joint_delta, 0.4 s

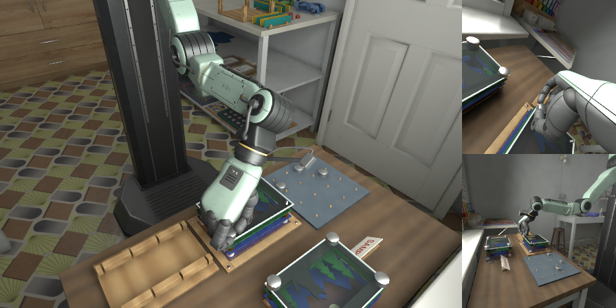R joints 5 36 60 -35 -84 72, 740 -163 791, 1 0 -100, 24 -97 0, 5, tips 21 40 128, 26 74 131, 8 54 84, -13 50 75. Torso joints 614. Base. Camera 1057 -389 1304, -65 45 -61, 57 82 1

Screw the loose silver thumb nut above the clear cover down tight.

R501496502499496501508t503494500i496507499m500500499r500500499 B500500499
